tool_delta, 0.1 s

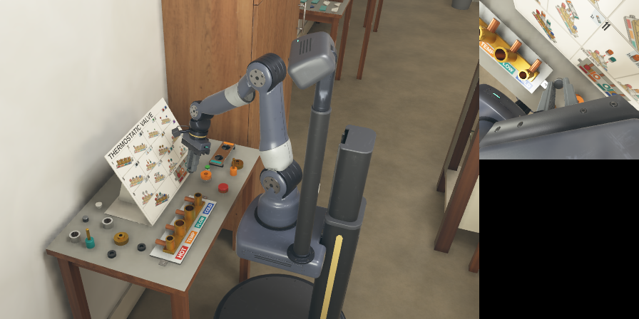R -148 1102 1453, -18 97 -19, -64 3 76, 18. Base. Camera 1218, 2 59 81, 100 -3 0

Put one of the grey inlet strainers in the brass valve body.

R547457516499501500491 B500500500
